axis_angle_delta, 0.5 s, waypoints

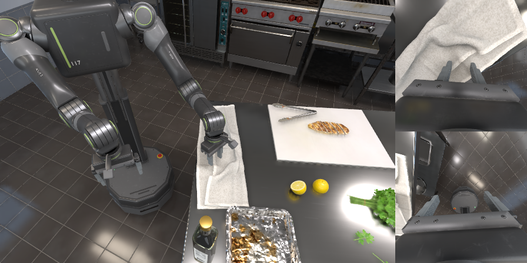R 601 8 194, 0 0 -100, 0 -100 0, 110. L 566 367 67, 9 3 -100, 39 -92 1, 44. Camera 1060 115 834, -64 23 -73, 35 94 -1

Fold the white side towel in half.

right position: 0.0 0.0 0.0
left position: 3.3 -1.9 0.3; rotation: -0.01 0.01 1.00 32.9
